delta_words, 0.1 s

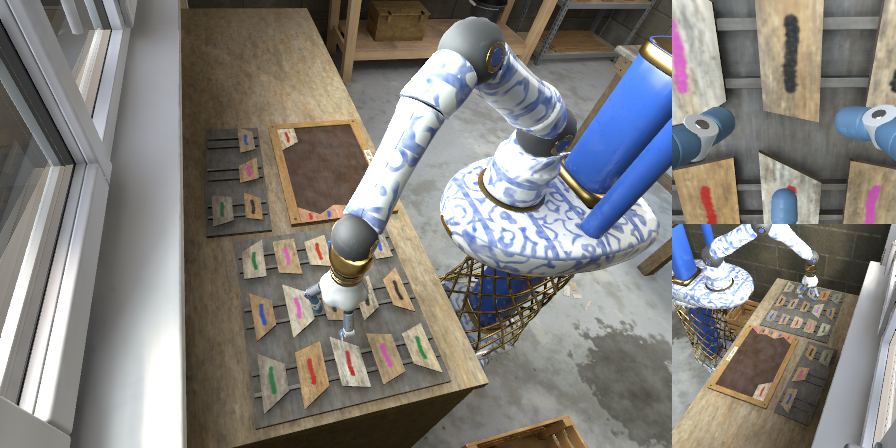R 75 727 386, 0 100 0, 96 0 -28, 67, tips 0 -42 146, 37 22 146, -34 20 146. Base. Camera 781, 7 76 65, 100 -10 0

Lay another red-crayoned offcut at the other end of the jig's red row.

R right 14 down 5 near 55 tipnear 1 close 1t500500500i500500500m500499501 B500500500
